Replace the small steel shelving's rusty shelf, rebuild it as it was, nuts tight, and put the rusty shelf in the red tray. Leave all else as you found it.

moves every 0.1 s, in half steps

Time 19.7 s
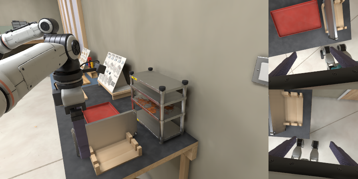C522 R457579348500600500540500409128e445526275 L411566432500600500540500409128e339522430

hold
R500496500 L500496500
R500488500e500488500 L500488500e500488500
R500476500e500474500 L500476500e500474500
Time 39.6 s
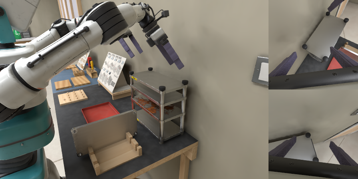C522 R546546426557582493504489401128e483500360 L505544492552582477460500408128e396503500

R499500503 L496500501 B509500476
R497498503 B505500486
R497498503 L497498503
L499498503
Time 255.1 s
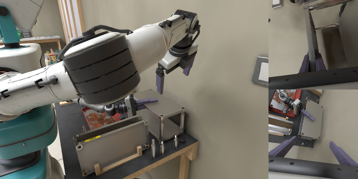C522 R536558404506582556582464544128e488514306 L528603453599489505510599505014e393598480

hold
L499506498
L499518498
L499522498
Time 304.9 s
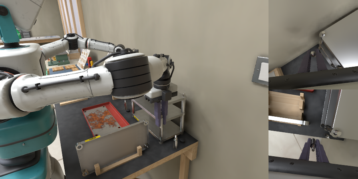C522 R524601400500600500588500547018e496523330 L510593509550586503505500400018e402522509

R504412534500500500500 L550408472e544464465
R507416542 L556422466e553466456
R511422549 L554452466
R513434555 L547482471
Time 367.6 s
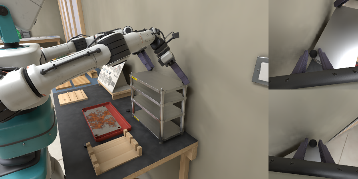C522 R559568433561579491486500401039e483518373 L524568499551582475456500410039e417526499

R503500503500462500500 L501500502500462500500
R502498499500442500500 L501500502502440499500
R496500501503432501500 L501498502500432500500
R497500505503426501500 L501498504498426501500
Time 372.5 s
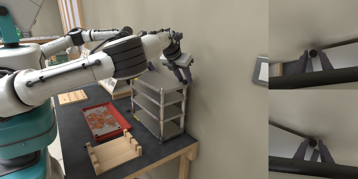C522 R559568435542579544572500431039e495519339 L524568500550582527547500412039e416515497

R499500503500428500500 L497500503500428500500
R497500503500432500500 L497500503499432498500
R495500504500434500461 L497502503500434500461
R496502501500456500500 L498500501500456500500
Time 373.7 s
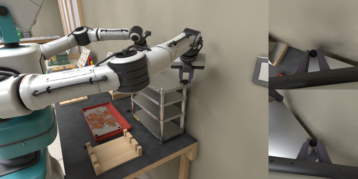C522 R558568435520579558594500466027e496525340 L523568501535582546579500439027e426514485

R506498498499570498500 L503500497500570500500
R505500496499574498500e488450510 L503500497500574500500
R505500494500576500500 L503500495500578500500
R505500494500580500500 L503500495500580500500
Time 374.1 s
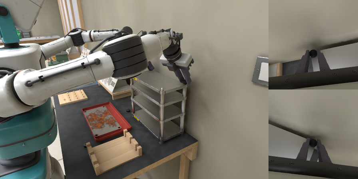C522 R559568435548579538562500421027e494516341 L524568500554582520534500406027e413518500

R503500495497580499500 L501500496501580502500e481532525
R503500495499578498500 L501500496500578500500
R502500493500574500500 L501500496502574499500
R502498493498570501512 L499500496503570501512
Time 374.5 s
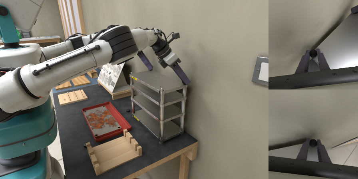C522 R559568434561579504507500400027e488513362 L524568499556582486476499403027e412525503

R501498496499550498500 L499500496502550499500
R499498498499522498500 L499500498502522499500
hold
hold
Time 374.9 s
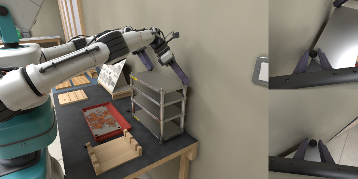C522 R559568433560579490483500401039e483517374 L524568498551582473454500411039e418527498

R500502500
hold
R503500501500480500500e515482466 L501500502500482500500
R501500504500452500500 L501500504500454500500e459482530
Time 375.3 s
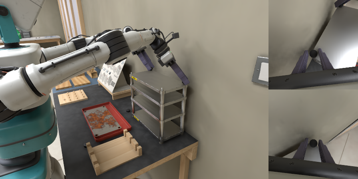C522 R560568433561579493490500401039e484515371 L524568499552582477460500409039e416527500

R498500501500438500500 L501498502502436499500
R497500503501430502500 L500498500500430500500
R500500506501424502500 L501502504497424499500
R499500504501422502500 L500502506499422498500
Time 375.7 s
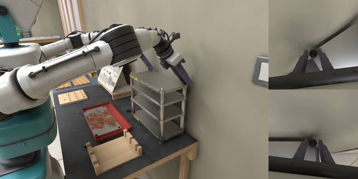C522 R559568434556579525541499409039e492513348 L524568500557582507511500401039e411520503

R497500503501422502500 L499500503500422500500e534462460
R497500503503424501500 L499498503498424501500
R497502503502426499500 L497500505498426501500
R497502503500430500500 L497502505500428500500
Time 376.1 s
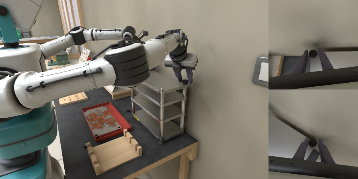C522 R559568435533579552584500446039e495522337 L524568500544582537564500423039e420514492

R497500503497432499500 L497500503500432500500
R497500503499440498461 L496500501500442500461
R496502501502466499500 L498500501500468500500
hold
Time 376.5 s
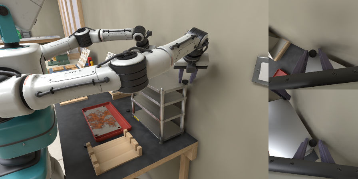C522 R558568435509579561599501484039e495527345 L523568501526582551589500455039e431516478

L498500501
hold
hold
R502498499497508499500 L500500500500508500500e490488509
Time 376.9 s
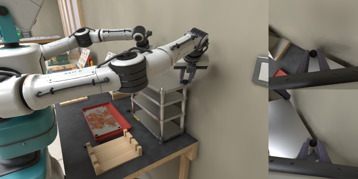C522 R558568435509579561599500485027e495527345 L523568501526582551589500455027e431515478

R504498499497534499500 L502500499500534500500
R506498498500558500500 L503500497500556500500
R506498498500566500500 L503500497500568500500
R505498496500570500500 L503500497500572500500
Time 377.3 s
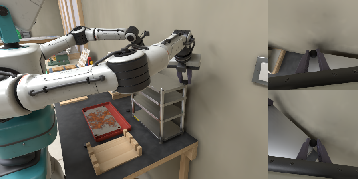C522 R558568435531579553586500450027e496524338 L523568500543582538567500425027e421514491

R503500497500576500500 L503500497500574500500
R503500495500580500500 L503502495501578502500e454524548
R505500494500580500500 L503500495501580502500
R503500495500578500500 L501500496500580500500
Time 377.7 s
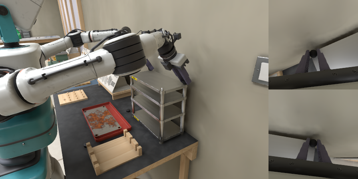C522 R559568434555579527543500410027e493516347 L524568500557582508514500401027e411519502

R503500495498576501500e466486605 L499500496500578500500
R503500495500572500500 L499500496502572499500
R500498494499564498512 L499500496502564499512
R501498496499540498500 L499500498502540499500
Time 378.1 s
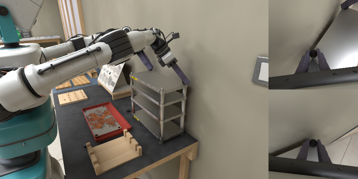C522 R559568433561579494490500401027e485516370 L524568499553582476460499408027e415526500

L499500498
hold
hold
R499502503
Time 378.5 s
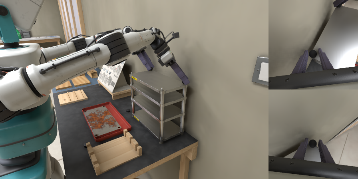C522 R560568433561579490484500401039e483517373 L524568498551582474455500411039e417526499

R499502503500494500500 L501500502501494502500
R501500502500470500500 L503500503501470502500e478486515
R503500501500446500500 L503500503500446500500
R499500503501434502500 L498500501499434498500
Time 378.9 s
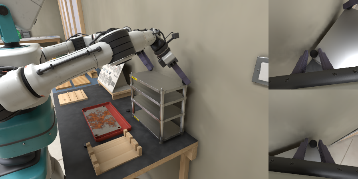C522 R560568433562578503506499400039e488515362 L524568499555582486475500403039e413524502

R497500505501426502500 L499500503500428500500
R497500505501422502500e525510406 L500500506500424500500e507458483
R497502503501422502500 L501500504500422500500
R497500503501424502500 L499498504498422501500
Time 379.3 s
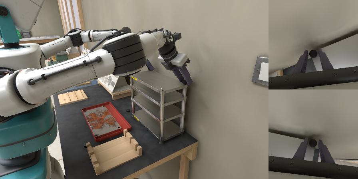C522 R559568434549579536560500420039e494517342 L524568500554582519531501405039e413516500

R497502505500424500500 L497500503497424499500
R499502504500428500500 L497500505500426500500e555482435
R499500503500432500500 L497500505500430500500
R496500501500432500461 L498500501500434500461
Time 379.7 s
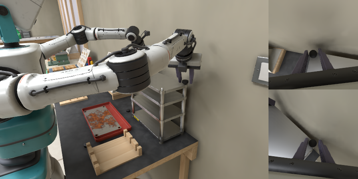C522 R558568435522579557593501463039e496526339 L523568501537582544577500436039e425513486

R496502501499450498500 L496502501500452500500
R496502501499478498500 L498502501500480500500
hold
L499500498500500500500
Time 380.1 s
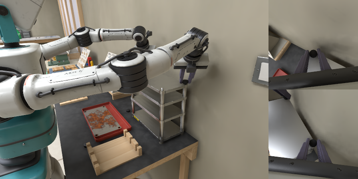C522 R558568435509579561599500485028e495528346 L523568501526582551589500455028e431515478

hold
hold
R502498499500518500500 L502500499500518500500
R504498499500546500500e503480449 L503500497500546500500
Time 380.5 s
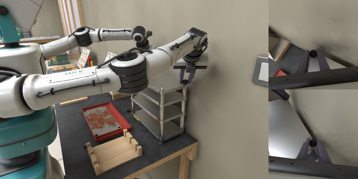C522 R558568435513579560598500479027e496528344 L523568501528582550587501450027e430514479

R504500499500562500500 L503500497500562500500e440488575
R503500497500568500500 L503500497500570500500
R505500496500572500500 L503500497498572501500
R505500496500576500500 L503500495498576501500
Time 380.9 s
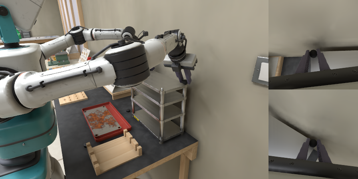C522 R559568435541579546575500434027e495519338 L524568500549582529551500414027e417514496

R503500495498580501500 L503500495500580500500e455524545
R503500495500580500500 L501500496500580500500
R502500493500580500500 L501500496500578500500
R502500493500576500500 L501500496500574500500
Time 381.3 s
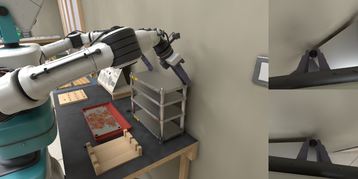C522 R559568434560579514523500403027e491514355 L524568499557582496493500400027e411521503

R503500495500570500500 L499500496500570500500
R501498496500554500500 L499500496502556499500
R499498498499526498500 L499500496502528499500
R499498498
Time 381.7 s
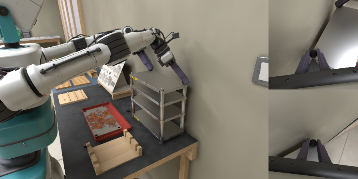C522 R559568433561579490484500401027e483517373 L524568499551582474455500411027e417526499

R499498498500500500500
hold
hold
hold
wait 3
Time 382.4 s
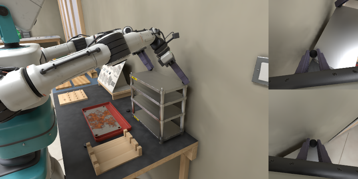C522 R559568433561579490484500401027e483517373 L524568498551582474455500411027e417526499

R498496501500500500512 L500500500500502500512
hold
hold
hold
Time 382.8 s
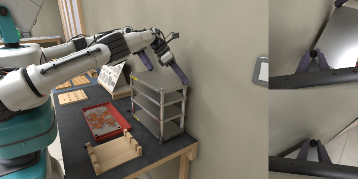C522 R559568433561579490484500401031e483517373 L524568498551582474454500411033e417526499

hold
hold
R500504500500486500500 L501500502500486500500
R503504501500460500500e532478429 L501500504500458500500
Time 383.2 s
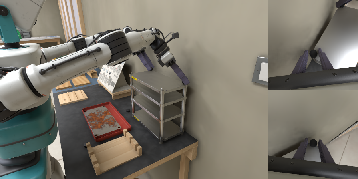C522 R559568433562579495493500400039e485516371 L524569499553582479462500407039e416526500

R501500502500440500500 L501498502500438500500e460468525
R497500503501430502500 L500496500500432500500
R497500505501426502500 L499498504500426500500
R499502504501422502500 L500502506498422501500
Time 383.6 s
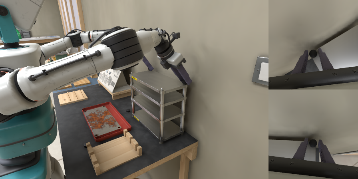C522 R559568434555579528545499411039e492514349 L524568499557582509515501401039e411518502

R497502505501422502500 L499500504498422501500
R497500503500424500500e514534450 L499500503500424500500
R497500503500426500500 L497500505500424500500
R499500503500428500500 L497500505499428498500
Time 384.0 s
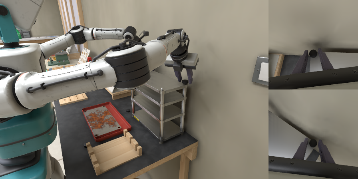C522 R558568435531579553587500450039e495522337 L523568500542582539567500426039e420513492

R499502503500432500500 L499500503500432500500
R497502503500438500461 L497500503500438500461e560504416
R496502501499462498500 L496502499500462500500
R496500501499486498500 L498498501
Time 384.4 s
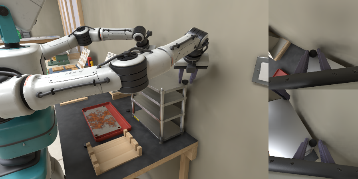C522 R558568435509579561599500484038e495527345 L523568501526582551589500455028e431513477

hold
hold
hold
R500500500500506500500 L500500500500504500500
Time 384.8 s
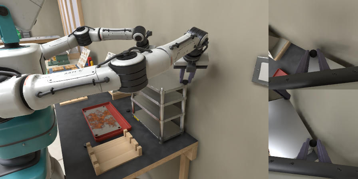C522 R558568435510579560599500484027e495527346 L523568501526582551589500454027e431513477

R504500499500528500500 L502500499500528500500
R504500499500552500500e502476447 L503500497500554500500
R504500499500566500500 L503500497500566500500
R503500497500570500500 L503500497500572500500
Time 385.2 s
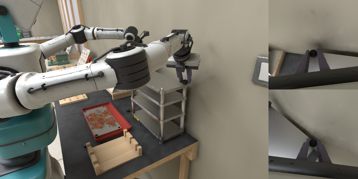C522 R558568435533579552584500446027e496523338 L523568500544582537564500423027e422512490

R503500497500574500500 L503500497500576500500
R503500497500578500500 L503500495501578502500
R503500495500580500500e482464569 L503500495501580502500
R503500495500580500500 L501500496500580500500
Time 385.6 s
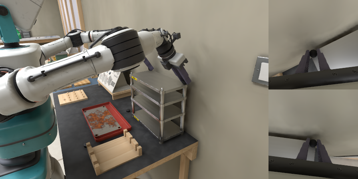C522 R559568434557579524539500408027e493514346 L524568499557582505509500400027e411518502

R503500495500578500500 L501500496500578500500
R503500495500574500500e461500609 L501498496502572499500
R500500494500568500512 L501498496502568499512
R499500496499544498500 L499500498502546499500
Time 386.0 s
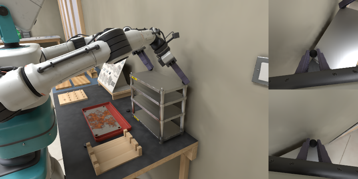C522 R559568433561579492487500401027e485515370 L524568499552582475457499410027e415526500

L499500498
R499500498500502500500
hold
R499500503
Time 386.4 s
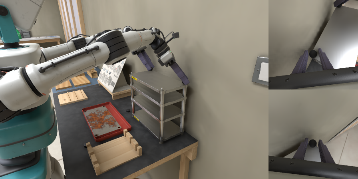C522 R559568433561579490484500401039e483516373 L524568498551582474455500411039e417526499

R501500502500496500500 L501500502500498500500
R503500501500476500500 L501500502500476500500
R503500501500448500500 L501500502500450500500
R499498503500434500500 L501500502500436500500
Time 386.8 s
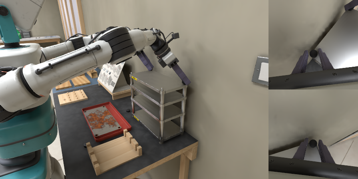C522 R559568433562579506510499401039e487514363 L524569499556582488479500402039e413525502

R497498505501428502500e531490398 L501498502500428500500
R497502505501424502500 L499500504500424500500
R499500504501422502500 L499500504500422500500
R499500503501424502500 L499500504498422501500
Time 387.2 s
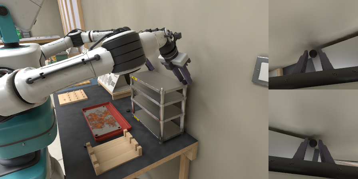C522 R559568434548579538563500422039e494515343 L524568500554582521535501406039e413518501

R497500503501424502500 L499500504498422501500
R497500503502426499500 L497500505500426500500
R499502503502430499500 L497500503500430500500
R499500503499432498500 L497500503500432500500e559498419
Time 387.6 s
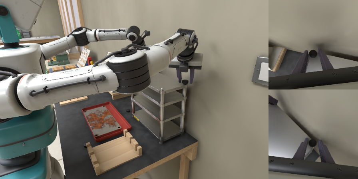C522 R558568435520579558594501466039e496525338 L523568501535582546580500440039e425515487

R495500504499446498461 L497502503500448500461
R496502501500474500500 L498500501500474500500
hold
R498498501499500498500
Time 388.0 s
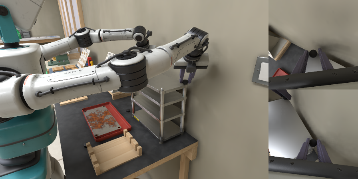C522 R558568435509579561599501484028e495527346 L523568501526582551589500455029e431516477

R500498500
hold
R503498501500512500500 L502500499500514500500
R504498501499538498500 L502500499500540500500
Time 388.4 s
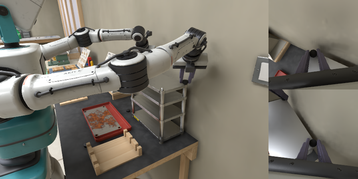C522 R558568435514579559597501476027e496527344 L523568501530582549585501448027e430515479

R504498499499558498500 L503500497499558498500
R503500497500568500500 L503500497500568500500e437498574
R505500496500572500500 L503500497500574500500
R503500497500576500500 L503500497500576500500
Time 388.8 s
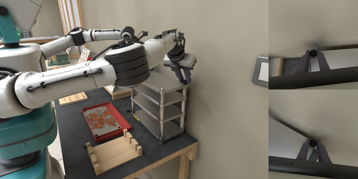C522 R559568435543579544572500431027e495521338 L524568500551582527547500412027e417515496

R503500497498580501500 L503500495500578500500
R505500494498580501500 L503500495500580500500
R502500493500578500500 L501500496500580500500
R502500493500576500500 L501500496500576500500e506526500
